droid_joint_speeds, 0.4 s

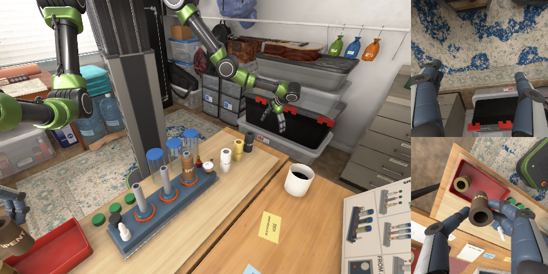R joints 23 32 89 -12 -82 -164, 637 -478 1027, 0 0 -100, -76 65 0, 30, tips 0 -24 145, 12 23 146, -12 24 147. L joints 41 34 46 -26 -110 -43, 442 593 791, 0 0 -100, -100 0 0, 126, tips 0 75 145, 12 -74 147, -12 -74 147. Torso joints 658. Base. Camera 1014 -248 1383, -68 44 -59, 55 84 -1

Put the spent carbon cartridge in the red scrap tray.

[0.00, -0.14, -0.25, -0.02, 0.39, 0.09, 0.88, 0.000, 0.000, 0.000, 0.000, 0.000, 0.000, 0.000, 0.000, 0.000, 0.00, 0.00, 0.00, 0.00, 0.00, 0.00, 0.00, 0.000, 0.000, 0.000, 0.000, 0.000, 0.000, 0.000, 0.000, 0.000, 0.000, 0.000, 0.000, 0.000]
